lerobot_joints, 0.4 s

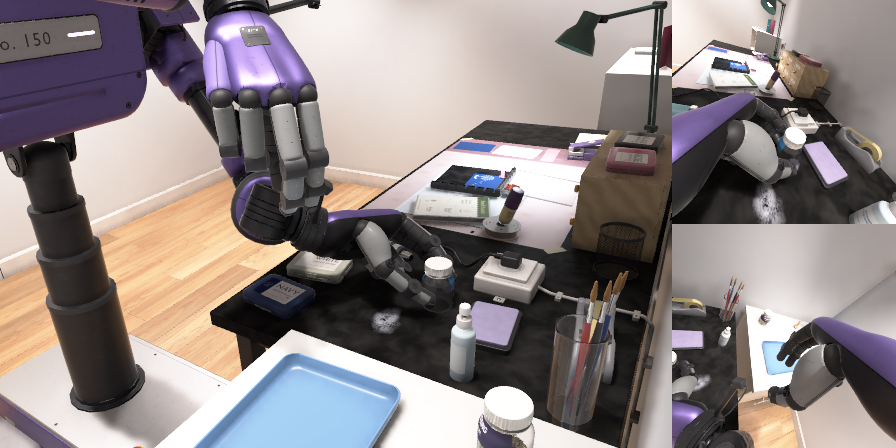R joints 117 13 -103 92 76 -97 111, 810 -70 307, 0 -2 -100, 81 -58 1, 66, tips 26 36 217, 42 128 219, 11 129 220, -17 71 116, -37 69 104. L joints 41 3 -46 85 -34 -101 140, 930 178 41, 79 1 -62, 1 -100 -1, 50, tips 27 -43 218, 41 -120 219, 11 -119 219, -17 -75 98, -39 -74 89. Torso joints 396. Camera 1271 -628 575, -51 75 -42, 84 54 -5
{"right_j1.pos": 116.5, "right_j2.pos": 12.8, "right_j3.pos": -102.9, "right_j4.pos": 91.6, "right_j5.pos": 76.0, "right_j6.pos": -96.7, "right_j7.pos": 110.7, "right_grip.pos": 40, "right_thumb_x.pos": 25.8, "right_thumb_y.pos": 35.7, "right_thumb_z.pos": 217.2, "right_index_x.pos": 42.0, "right_index_y.pos": 127.9, "right_index_z.pos": 219.2, "right_middle_x.pos": 10.8, "right_middle_y.pos": 128.8, "right_middle_z.pos": 219.8, "right_ring_x.pos": -17.0, "right_ring_y.pos": 70.5, "right_ring_z.pos": 115.9, "right_little_x.pos": -37.0, "right_little_y.pos": 68.6, "right_little_z.pos": 104.3, "left_j1.pos": 41.2, "left_j2.pos": 2.5, "left_j3.pos": -46.2, "left_j4.pos": 84.9, "left_j5.pos": -34.5, "left_j6.pos": -101.3, "left_j7.pos": 140.0, "left_grip.pos": 30, "left_thumb_x.pos": 26.7, "left_thumb_y.pos": -43.2, "left_thumb_z.pos": 217.7, "left_index_x.pos": 41.2, "left_index_y.pos": -119.8, "left_index_z.pos": 218.9, "left_middle_x.pos": 11.0, "left_middle_y.pos": -119.0, "left_middle_z.pos": 219.0, "left_ring_x.pos": -17.4, "left_ring_y.pos": -75.0, "left_ring_z.pos": 98.1, "left_little_x.pos": -39.5, "left_little_y.pos": -73.6, "left_little_z.pos": 89.2, "t1.pos": 396.4}

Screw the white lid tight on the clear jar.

{"right_j1.pos": 116.6, "right_j2.pos": 12.8, "right_j3.pos": -102.9, "right_j4.pos": 91.6, "right_j5.pos": 76.0, "right_j6.pos": -96.7, "right_j7.pos": 110.7, "right_grip.pos": 40, "right_thumb_x.pos": 25.6, "right_thumb_y.pos": 35.2, "right_thumb_z.pos": 217.2, "right_index_x.pos": 42.0, "right_index_y.pos": 127.9, "right_index_z.pos": 219.2, "right_middle_x.pos": 10.8, "right_middle_y.pos": 128.7, "right_middle_z.pos": 219.8, "right_ring_x.pos": -17.1, "right_ring_y.pos": 70.4, "right_ring_z.pos": 115.1, "right_little_x.pos": -37.1, "right_little_y.pos": 68.7, "right_little_z.pos": 103.9, "left_j1.pos": 41.1, "left_j2.pos": 2.5, "left_j3.pos": -46.2, "left_j4.pos": 85.0, "left_j5.pos": -34.5, "left_j6.pos": -101.3, "left_j7.pos": 140.0, "left_grip.pos": 36, "left_thumb_x.pos": 26.9, "left_thumb_y.pos": -36.5, "left_thumb_z.pos": 218.0, "left_index_x.pos": 41.4, "left_index_y.pos": -126.5, "left_index_z.pos": 219.0, "left_middle_x.pos": 11.0, "left_middle_y.pos": -126.1, "left_middle_z.pos": 219.2, "left_ring_x.pos": -16.3, "left_ring_y.pos": -74.5, "left_ring_z.pos": 99.7, "left_little_x.pos": -39.7, "left_little_y.pos": -73.6, "left_little_z.pos": 90.2, "t1.pos": 396.3}
